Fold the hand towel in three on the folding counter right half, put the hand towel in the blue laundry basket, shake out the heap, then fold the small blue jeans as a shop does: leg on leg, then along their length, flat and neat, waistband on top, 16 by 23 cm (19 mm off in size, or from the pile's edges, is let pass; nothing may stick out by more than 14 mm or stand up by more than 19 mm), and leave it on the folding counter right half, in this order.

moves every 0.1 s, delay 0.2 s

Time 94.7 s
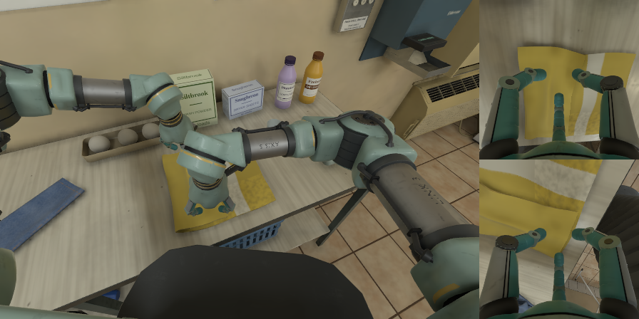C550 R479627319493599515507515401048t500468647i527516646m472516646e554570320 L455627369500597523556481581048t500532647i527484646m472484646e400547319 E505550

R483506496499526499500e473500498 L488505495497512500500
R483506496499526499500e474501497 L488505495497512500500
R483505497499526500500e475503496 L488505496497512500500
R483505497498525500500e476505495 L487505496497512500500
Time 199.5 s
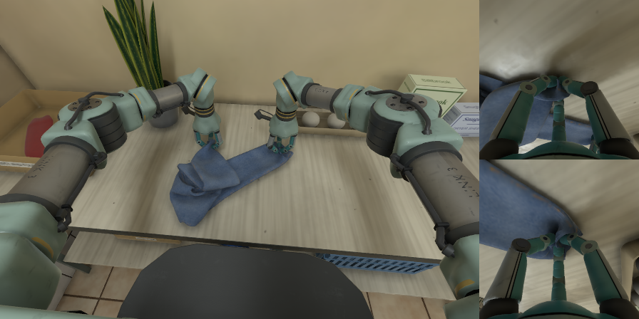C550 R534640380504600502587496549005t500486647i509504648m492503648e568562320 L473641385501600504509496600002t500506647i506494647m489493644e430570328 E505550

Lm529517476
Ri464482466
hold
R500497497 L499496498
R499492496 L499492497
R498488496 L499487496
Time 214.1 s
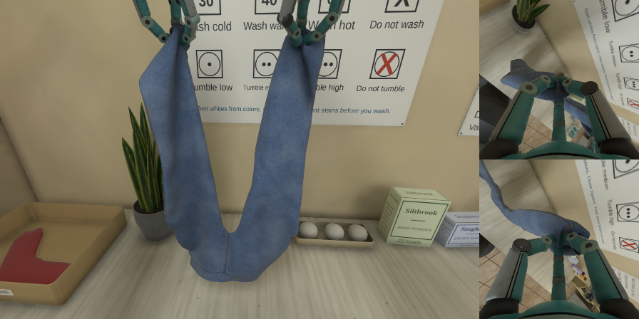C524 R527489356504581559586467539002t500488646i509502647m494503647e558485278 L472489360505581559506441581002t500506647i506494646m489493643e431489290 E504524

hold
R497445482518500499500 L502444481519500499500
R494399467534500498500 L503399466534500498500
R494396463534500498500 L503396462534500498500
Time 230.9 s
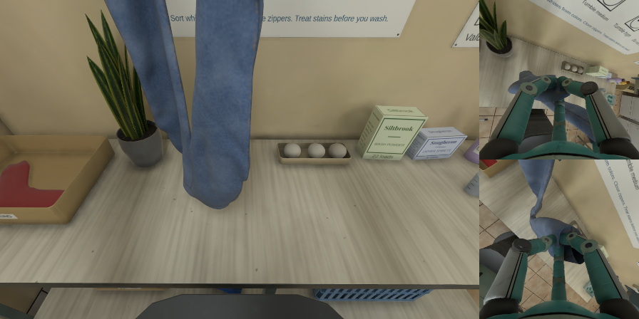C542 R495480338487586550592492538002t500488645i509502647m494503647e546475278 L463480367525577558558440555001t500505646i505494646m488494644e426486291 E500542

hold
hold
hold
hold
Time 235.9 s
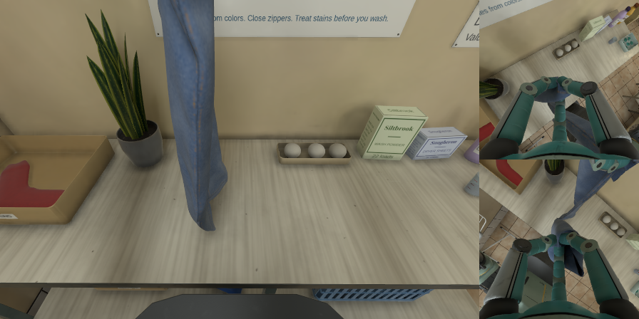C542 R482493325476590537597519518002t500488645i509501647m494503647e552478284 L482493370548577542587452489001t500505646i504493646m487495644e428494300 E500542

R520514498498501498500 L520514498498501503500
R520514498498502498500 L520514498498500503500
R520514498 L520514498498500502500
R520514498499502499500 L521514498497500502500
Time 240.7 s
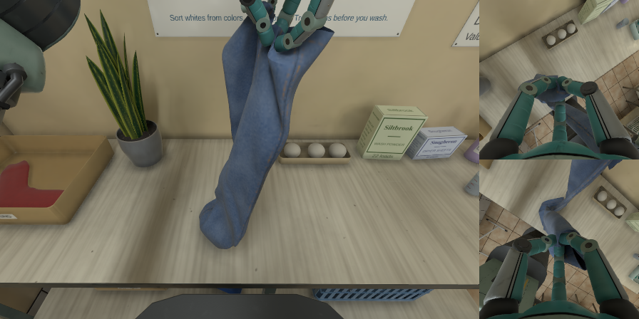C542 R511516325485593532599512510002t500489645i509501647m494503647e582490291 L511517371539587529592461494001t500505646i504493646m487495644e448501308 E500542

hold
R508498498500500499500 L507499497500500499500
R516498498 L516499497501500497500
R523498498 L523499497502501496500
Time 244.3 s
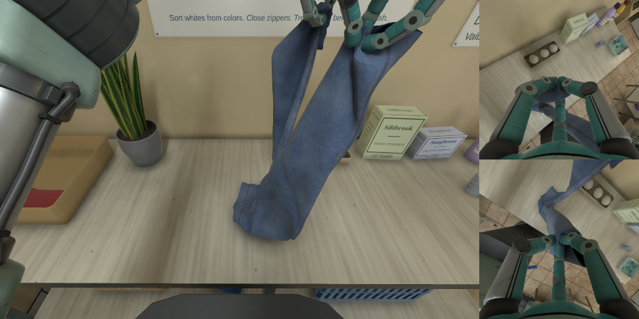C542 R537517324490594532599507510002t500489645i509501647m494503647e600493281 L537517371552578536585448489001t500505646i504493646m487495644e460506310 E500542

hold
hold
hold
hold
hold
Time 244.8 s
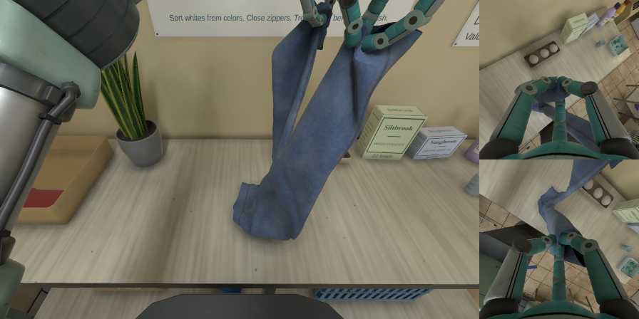C542 R537517324490594532599507510002t500489645i509501647m494503647e600493281 L537517371552578536585448489001t500505646i504493646m487495644e460507310 E500542

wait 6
R495489498501500501500 L495489497502500499500
R491479498501500502500 L491479497504499498500
R488470498501500503500 L487471497506499497500
R487467498501500503500 L485468497507499497500
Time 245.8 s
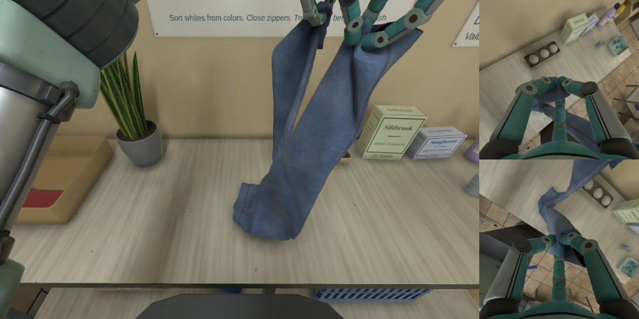C542 R536515324489594532599508510002t500489645i509501647m494503647e600493281 L537516370552577537585448489001t500505646i504493646m487495644e460506310 E500542

R487467498501500503500 L485467497508499497500
R487467499501500503500 L487468497508499497500
R488468499501499503500 L488468497507498497500
R488468499501499504500 L487468498507498497500
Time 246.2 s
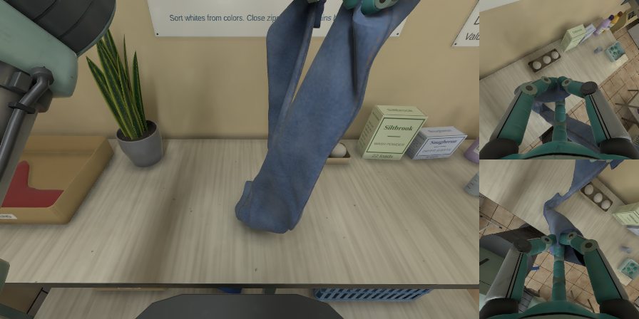C542 R533506324486593533599511510002t500489645i509501647m494503647e595488279 L533506371554572543583447486001t500505646i504493646m487495644e456503308 E500542

R488468498 L487468498507498497500
R487467498501500504500 L486467497508499497500
R487467498501500503500 L486467497508499497500
R487467498501500503500 L486467497507499497500
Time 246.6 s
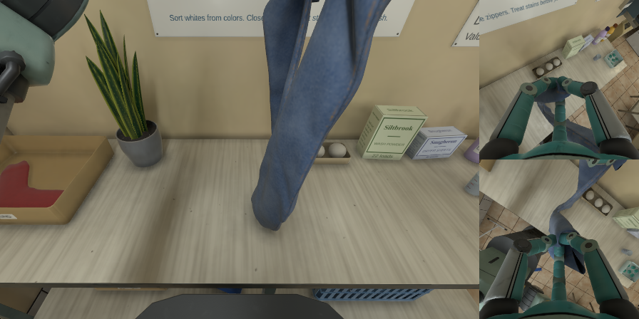C542 R529496325483593534598514511002t500489645i509501647m494503647e589483277 L529496371555567550582445483001t500505646i504493646m487495644e453499306 E500542

R487467498501500503500 L486468497507498497500
R487467498501499503500 L487468497507498497500
R487468498501499504500 L487468497508498497500
R488469498 L488469498507499497500
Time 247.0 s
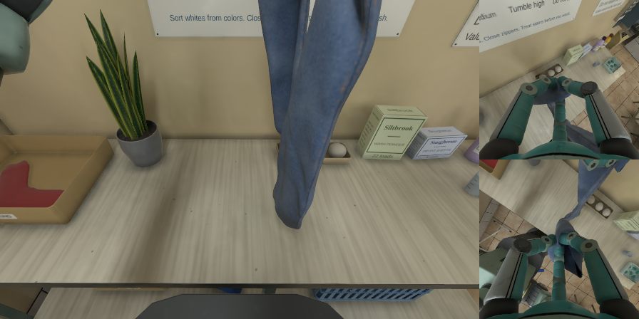C542 R526485325479592534598518511002t500489645i509501647m494503647e582478275 L526486371556561555580444480001t500505646i504493646m488495644e452495303 E500542

R491477498501500503500 L491478498505499498500
L494487498
hold
L499498498501500500500
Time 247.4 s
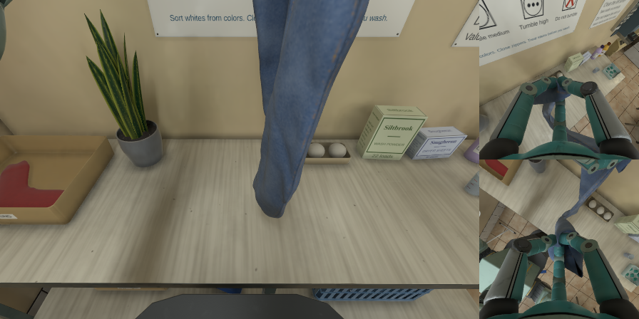C542 R522477325476591535597521512002t500489645i509501647m494503647e573474272 L522477371557556560579443478001t500505646i504493646m488495644e451492300 E500542

hold
hold
hold
hold
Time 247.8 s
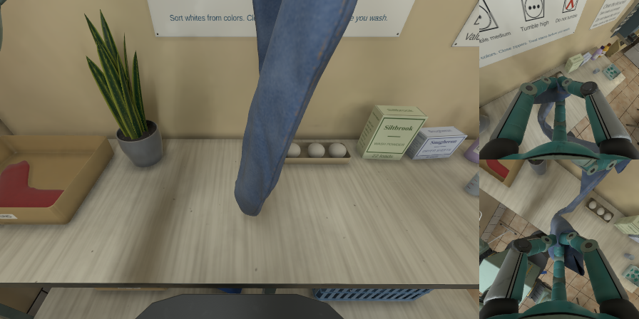C542 R522476325475590535597522512002t500489645i509501647m494503647e572474272 L522477371557555561579443477001t500505646i504493646m488495644e450492300 E500542

hold
hold
hold
hold
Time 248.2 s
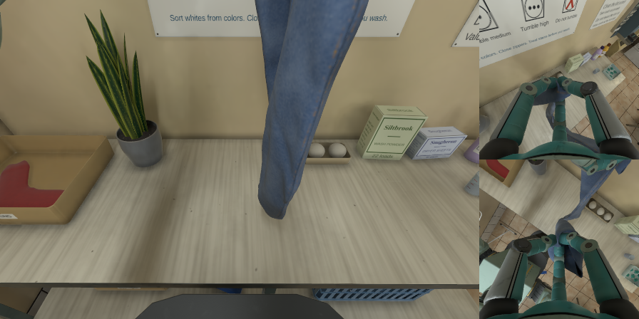C542 R522476325475590535597522512002t500489645i509501647m494503647e572474272 L522477371557555561579443477001t500505646i504493646m488495644e450492300 E500542

hold
hold
hold
hold
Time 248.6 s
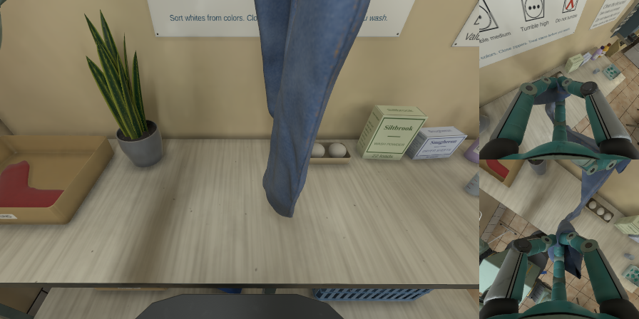C542 R522476325475590535597522512002t500489645i509501647m494503647e572474272 L522477371557555561579443477001t500505646i504493646m488495644e450492300 E500542

hold
hold
hold
hold
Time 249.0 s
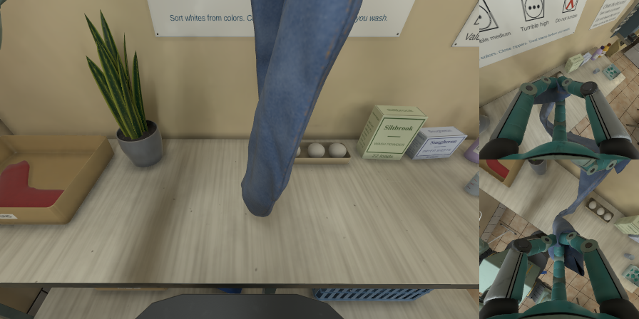C542 R522476325475590535597522512002t500489645i509501647m494503647e572474272 L522477371557555561579443477001t500505646i504493646m488495644e450492300 E500542

hold
hold
hold
hold
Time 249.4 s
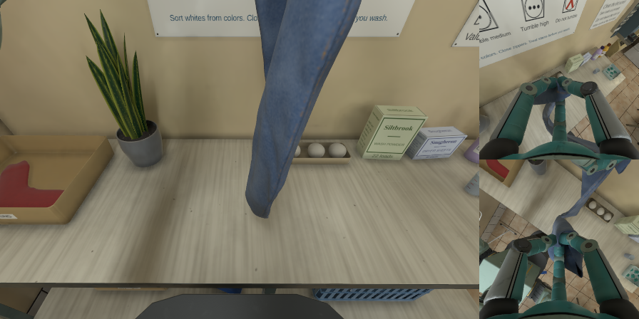C542 R522476325475590535597522512002t500489645i509501647m494503647e572474272 L522477371557555561579443477001t500505646i504493646m488495644e450492300 E500542

hold
hold
hold
hold
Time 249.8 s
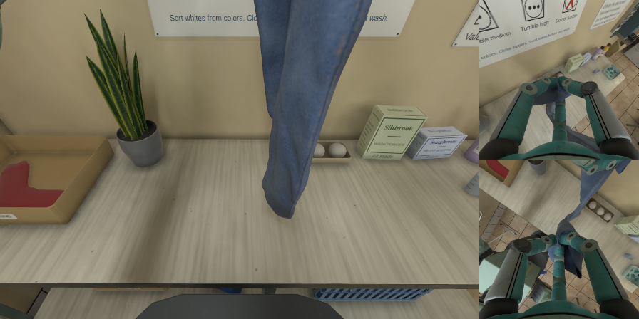C542 R522476325475590535597522512002t500489645i509501647m494503647e572474272 L522477371557555561579443477001t500505646i504493646m488495644e450492300 E500542

hold
hold
hold
hold
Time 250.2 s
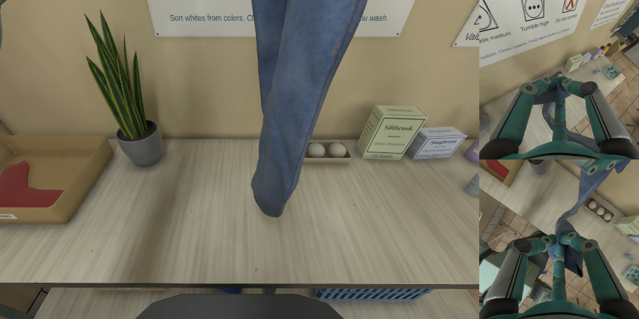C542 R522476325475590535597522512002t500489645i509501647m494503647e572474272 L522477371557555561579443477001t500505646i504493646m488495644e450492300 E500542

hold
hold
hold
hold
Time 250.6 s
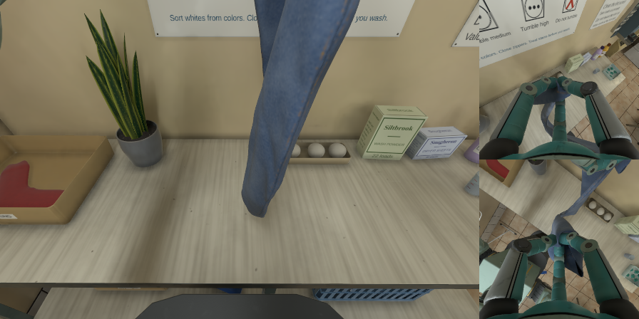C542 R522476325475590535597522512002t500489645i509501647m494503647e572474272 L522477371557555561579443477001t500505646i504493646m488495644e450492300 E500542

hold
hold
hold
hold
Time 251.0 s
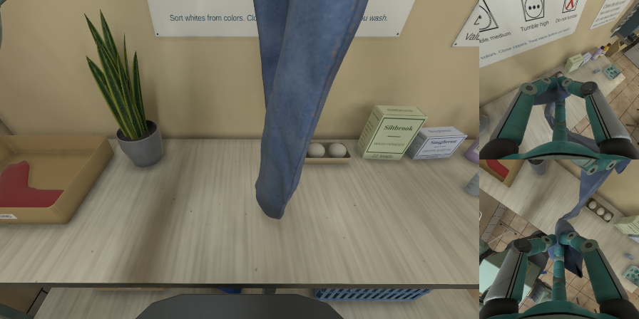C542 R522476325475590535597522512002t500489645i509501647m494503647e572474272 L522477371557555561579443477001t500505646i504493646m488495644e450492300 E500542

hold
hold
hold
hold
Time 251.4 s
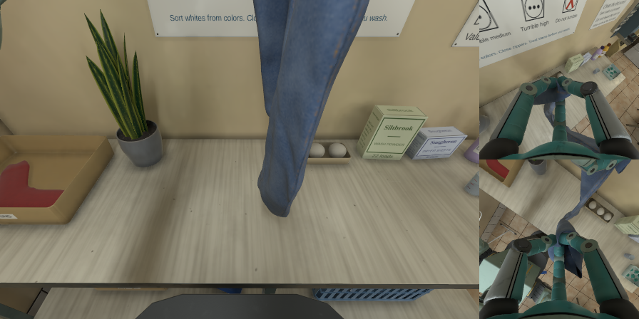C542 R522476325475590535597522512002t500489645i509501647m494503647e572474272 L522477371557555561579443477001t500505646i504493646m488495644e450492300 E500542

hold
hold
hold
hold
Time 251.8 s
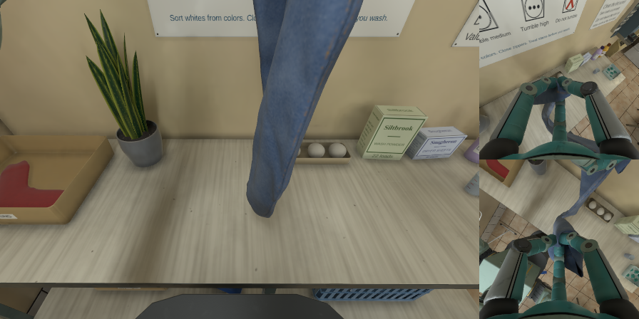C542 R522476325475590535597522512002t500489645i509501647m494503647e572474272 L522477371557555561579443477001t500505646i504493646m488495644e450492300 E500542

hold
hold
hold
R499499493498501500500 L499498499
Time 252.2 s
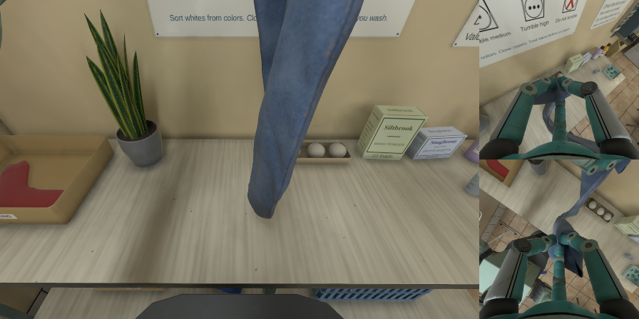C542 R522476325475590535597522512002t500489645i509501647m494503647e572474272 L522477371557555561579443477001t500505646i504493646m488495644e450492300 E500542

R499498487496502500500
R499498483495502501500 L499498500
R499498481494503501500 L499499499
R499499480494503501500 L499499499
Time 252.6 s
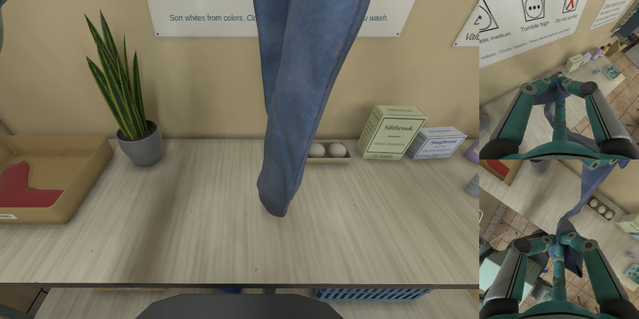C542 R522476323476591533597522510002t500489645i509501647m494503647e572474271 L522477371557555561579443477001t500505646i504493646m488495644e450492300 E500542

R499499480493503501500 L499499499
R499499481494503502500 L499499500
R499499482494503502500
R499499486
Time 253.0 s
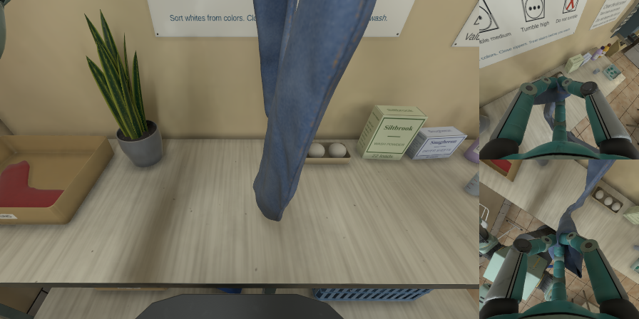C542 R522476317476593528597524506002t500489645i509501647m494503647e572473269 L522477371557555561579443477001t500505646i504493646m488495644e451492300 E500542

hold
R499499496499500500500
hold
hold
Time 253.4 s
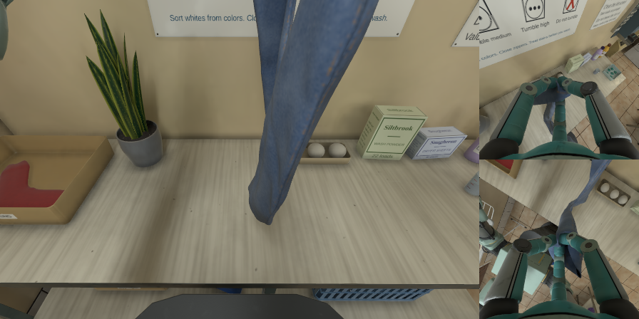C542 R522476314475594524597526502002t500489645i509501647m494503647e573472268 L522477372557555561579443477001t500505646i504493646m488495644e451492300 E500542

R499498498
hold
hold
hold
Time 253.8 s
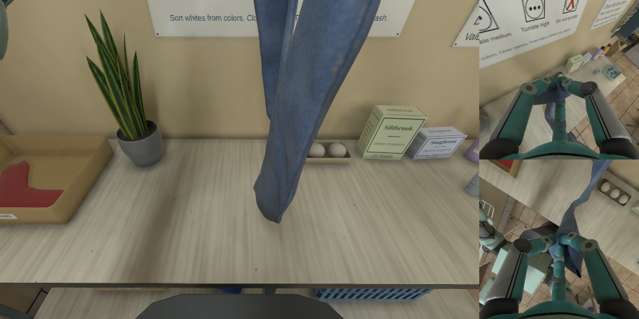C542 R522476314475594524597525503002t500489645i509501647m494503647e573472268 L522477372557555561579443477001t500505646i504493646m488495644e451492300 E500542

R499499498
hold
hold
hold
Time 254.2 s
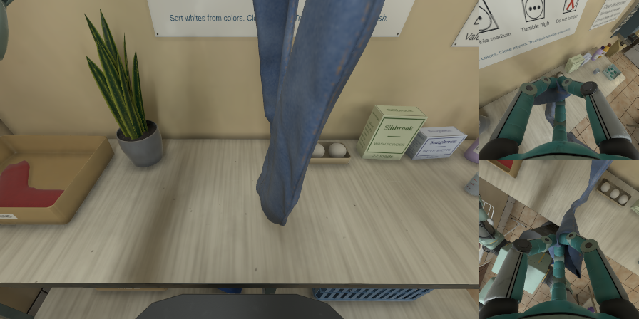C542 R522476313475594524597525503002t500489645i509501647m494503647e573472268 L522477372557555561579443477001t500505646i504493646m488495644e451492300 E500542

hold
hold
hold
hold
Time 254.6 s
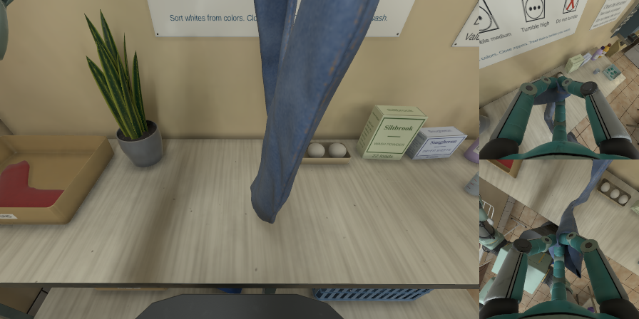C542 R522476313475594524597525503002t500489645i509501647m494504647e573472268 L522477372557555561579443477001t500505646i504493646m488495644e451492300 E500542

hold
hold
B500499500
B500495500
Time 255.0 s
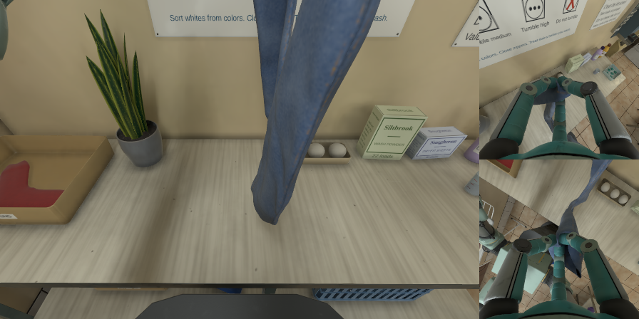C542 R522476313475594524597525503002t500489645i509501647m494504647e573472268 L522477372557555561579443477001t500505646i504493646m488495644e451492300 E500542

B500488500
B500480500
B500473500
B500466500
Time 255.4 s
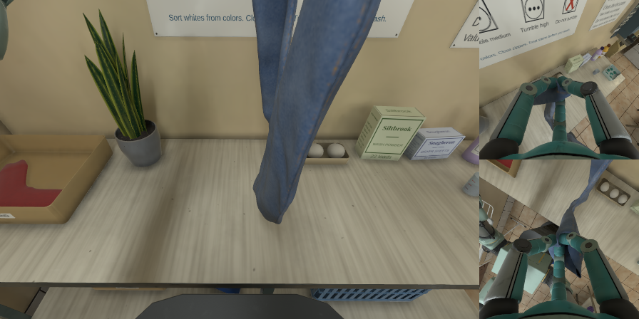C542 R522476313475594524597525503002t500489645i509501647m494504647e574472268 L522476372557555561579443477001t500505646i504493646m488495644e452492300 E500542

B500460500
B499454500
B499449500
B500444500
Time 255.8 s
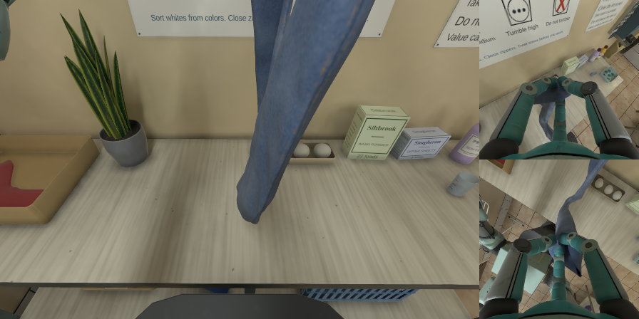C542 R522476313475594524597525503002t500489645i509501647m494504647e571472268 L523477372557555561579443477001t500505646i504493646m488495644e450492300 E500542

B500440500
B500437500
B500435500
L502499498 B500433500
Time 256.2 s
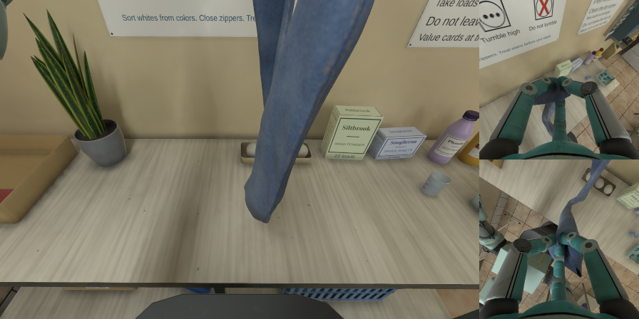C542 R522476313475594524597525503002t500489645i509501647m494504647e570472268 L522476372557555561579443477001t500505646i504493646m488495644e449492300 E500542

B499432500
B499433500
B500434500
B500435500
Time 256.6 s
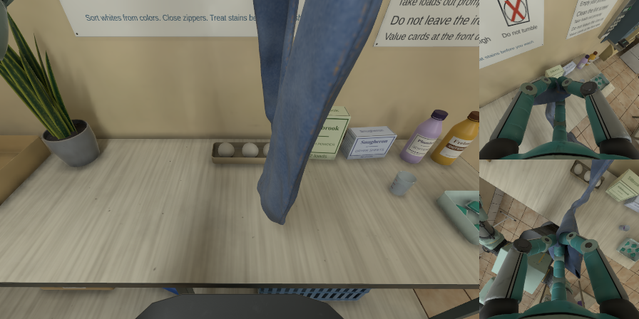C542 R522476313475594524597525503002t500489645i509501647m494504647e569472268 L522477372557555561579443477001t500505646i504493646m488495644e448492300 E500542

B500438500
B500441500
B500445500
B499450500
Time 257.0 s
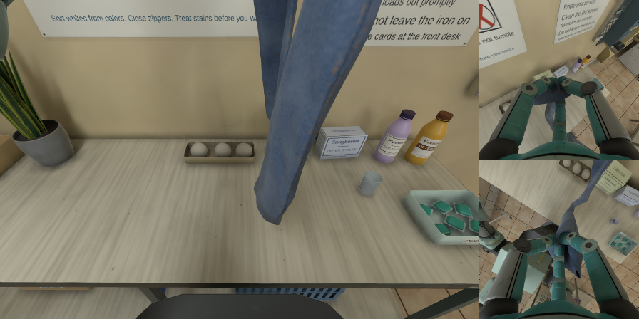C542 R522476314474594524597526503002t500489645i509501647m494504647e569472268 L522477372557555561579443477001t500505646i504493646m488495644e448492300 E500542

B499456500
B500462500
B500468500
B500475500
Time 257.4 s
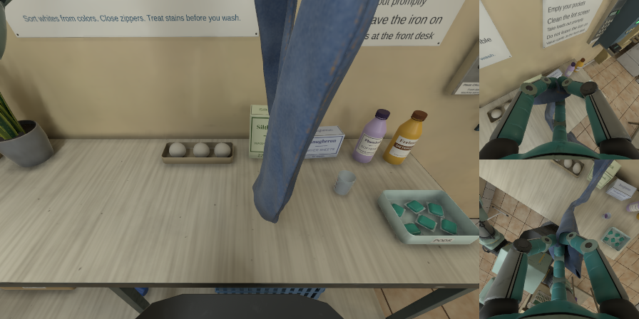C542 R522476313474594524597526503002t500489645i509501647m494504647e569472268 L522477372557555561579443477001t500505646i504493646m488495644e448492300 E500542

B500483501
B500490500
hold
hold
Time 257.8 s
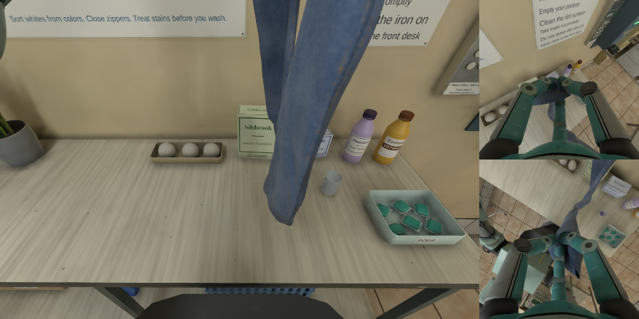C542 R521476314474594524597526503002t500489645i509501647m494504647e570472268 L522477372557555561579443477001t500505646i504493646m488495644e449492300 E500542

hold
hold
hold
hold
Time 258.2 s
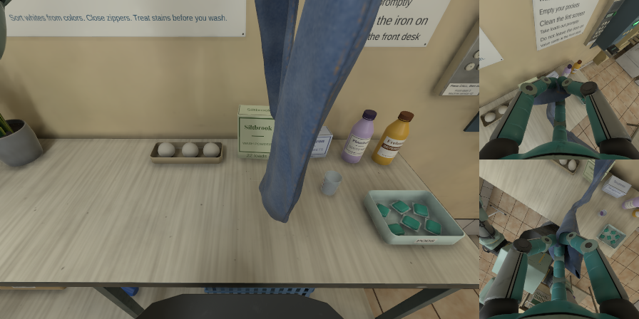C542 R522476313475594524597525503002t500489645i509501647m494504647e573472268 L522476372557555561579443477001t500505646i504493646m488495644e451492300 E500542

hold
hold
hold
hold
